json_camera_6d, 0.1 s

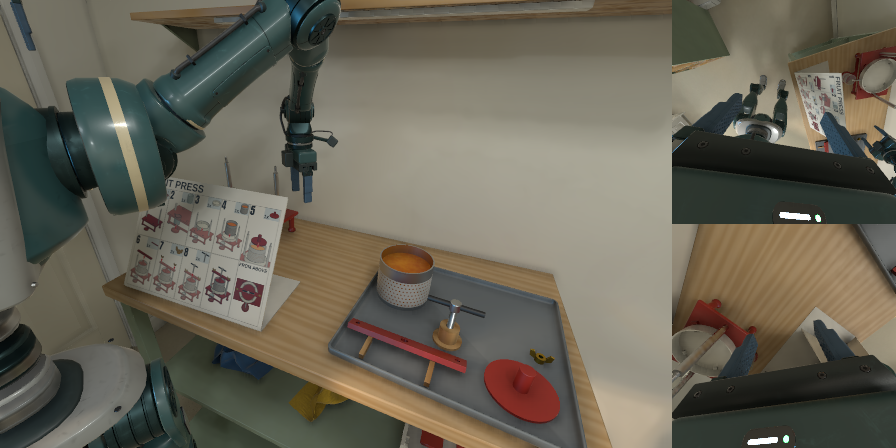R -93 -86 821, -2 89 46, 45 42 -79, 80. L -630 -327 546, -2 89 45, 81 -26 54, 110. Base. Camera 522, 2 -89 -45
{"right": {"position": [-0.093, -0.086, 0.821], "rotation": [0.895, -0.187, 0.405, 0.446, 0.418, -0.792], "gripper": 0.080}, "left": {"position": [-0.630, -0.327, 0.546], "rotation": [-0.593, -0.376, 0.713, 0.805, -0.255, 0.535], "gripper": 0.110}, "base": [0.000, 0.000, 0.000]}

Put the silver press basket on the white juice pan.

{"right": {"position": [-0.038, -0.059, 0.802], "rotation": [0.810, -0.257, 0.528, 0.587, 0.375, -0.718], "gripper": 0.080}, "left": {"position": [-0.630, -0.327, 0.546], "rotation": [-0.593, -0.377, 0.712, 0.805, -0.255, 0.535], "gripper": 0.110}, "base": [0.000, 0.000, 0.000]}
